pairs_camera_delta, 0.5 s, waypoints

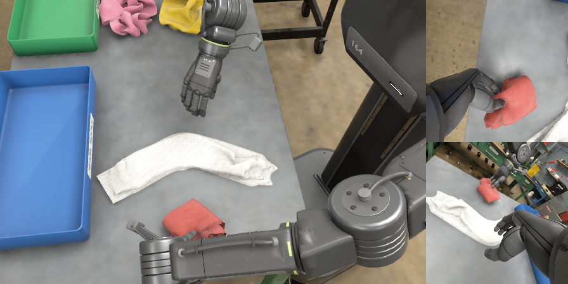R -14 -85 881, -3 52 85, -43 76 -49, 40, tips 13 13 104, 17 66 105, 4 66 106, -10 66 102, -23 68 92. L -44 191 782, 37 -35 86, 27 -85 -46, 7, tips 12 -29 105, 18 -48 106, 4 -50 105, -11 -45 102, -24 -46 92. Base. Camera 1626, 3 -53 -85

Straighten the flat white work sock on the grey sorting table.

R: position x=+0 y=+0 z=+0 grip=+1 thumb thumb_x=+0 thumb_y=-1 thumb_z=+0 little little_x=+0 little_y=+0 little_z=+0 | L: position x=-4 y=+3 z=-9 rotation rx=-4.9 ry=-2.5 rz=+1.4 grip=+20 thumb thumb_x=+1 thumb_y=+10 thumb_z=-1 index index_x=+0 index_y=-11 index_z=+0 middle middle_x=+0 middle_y=-9 middle_z=+0 ring ring_x=+1 ring_y=-13 ring_z=+0 little little_x=+1 little_y=-15 little_z=-1
